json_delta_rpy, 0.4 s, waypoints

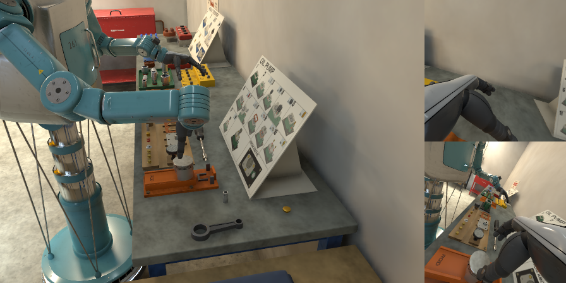R 483 -307 136, -20 17 -97, 6 98 16, 76, tips 15 2 125, 21 92 125, 4 92 125. L 460 245 132, 52 -63 -57, -77 -64 0, 96, tips 15 12 123, 21 -106 124, 4 -106 125. Base. Camera 590 -1082 588, -3 86 -50, 100 3 -1

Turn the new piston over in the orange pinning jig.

{"right": {"position": {"x": -6.8, "y": -4.8, "z": -12.9}, "rotation": {"roll": 11.0, "pitch": 8.3, "yaw": -20.7}, "grip": 0.78, "thumb": {"thumb_x": 0.1, "thumb_y": 0.5, "thumb_z": 0.0}, "index": {"index_x": 0.0, "index_y": -0.3, "index_z": 0.0}, "middle": {"middle_x": 0.1, "middle_y": -0.4, "middle_z": 0.0}}, "left": {"position": {"x": 0.0, "y": 0.0, "z": 0.1}, "thumb": {"thumb_x": 0.0, "thumb_y": -0.1, "thumb_z": 0.0}}, "base": {"forward": 0.0, "left": -0.2, "turn_left": 0.0}}
